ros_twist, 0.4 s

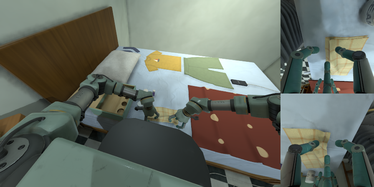R 441 -153 548, -2 19 -98, -91 40 10, 50, tips 0 -33 147, 29 16 146, -29 16 147. L 428 27 547, 2 -19 -98, 81 58 -10, 50, tips 0 33 147, 28 -16 147, -28 -16 147. Base. Camera 100 20 1215, 62 17 -77, 26 -96 0

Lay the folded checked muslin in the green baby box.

right_twist: {linear: {x: -0.001, y: 0.002, z: -0.047}, angular: {x: 0.00, y: 0.00, z: 0.00}}
right_gripper: {position: 0.050}
right_thumb: {thumb_x: 0.000, thumb_y: 0.000, thumb_z: 0.000}
right_index: {index_x: 0.000, index_y: 0.000, index_z: 0.000}
right_middle: {middle_x: 0.000, middle_y: 0.000, middle_z: 0.000}
left_twist: {linear: {x: 0.000, y: -0.002, z: -0.045}, angular: {x: 0.00, y: 0.00, z: 0.00}}
left_gripper: {position: 0.050}
left_thumb: {thumb_x: 0.000, thumb_y: 0.000, thumb_z: 0.000}
left_index: {index_x: 0.000, index_y: 0.000, index_z: 0.000}
left_middle: {middle_x: 0.000, middle_y: 0.000, middle_z: 0.000}
cmd_vel: {linear: {x: 0.000, y: 0.000}, angular: {z: 0.000}}
